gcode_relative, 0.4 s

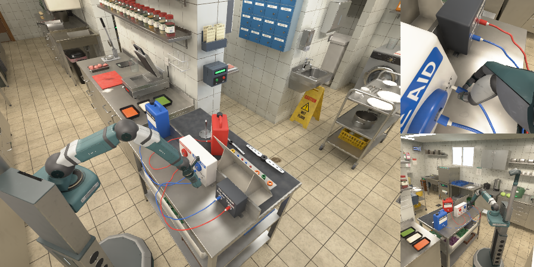R 444 -506 67, 62 15 -77, -51 -66 -54, 3, tips 17 34 125, 16 59 125, 6 45 63. Base. Camera -340 -802 1138, 72 26 -64, 34 -94 1

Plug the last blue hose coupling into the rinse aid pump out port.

G91 G1 X7.0 Y-5.5 Z-0.3 A0.0 B0.0 C0.0 S0.0
